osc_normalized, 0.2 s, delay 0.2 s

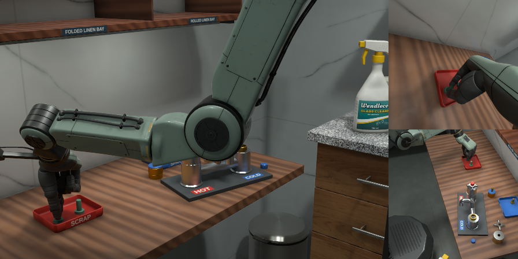R 638 23 38, 0 0 -100, 54 -84 0, 2, tips 19 40 148, 22 68 150, 8 54 76, -14 52 67. Camera -122 720 517, 48 -83 -29, -87 -49 -1

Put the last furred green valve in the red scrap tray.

[0.000, 0.000, 0.000, 0.000, 0.000, 0.000, 0.85, 0.000, -0.024, 0.000, -0.006, 0.028, 0.000, 0.000, 0.000, 0.000, 0.000, 0.000, 0.000]
